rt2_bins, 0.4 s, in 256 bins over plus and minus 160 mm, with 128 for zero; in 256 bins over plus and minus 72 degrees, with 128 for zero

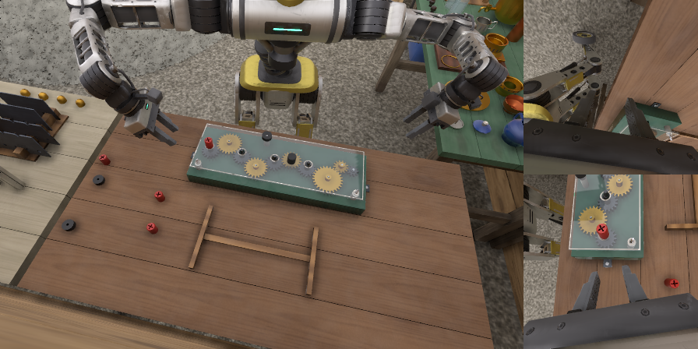R 341 -295 963, -3 50 -87, 100 7 0, 38. L 260 373 948, -3 -37 -93, 100 -9 0, 48. Base. Camera 809 -50 1559, -51 0 -86, -4 100 2

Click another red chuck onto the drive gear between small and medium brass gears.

0 136 39 117 124 128 115 168 128 128 128 128 128 128 143 128 128 128
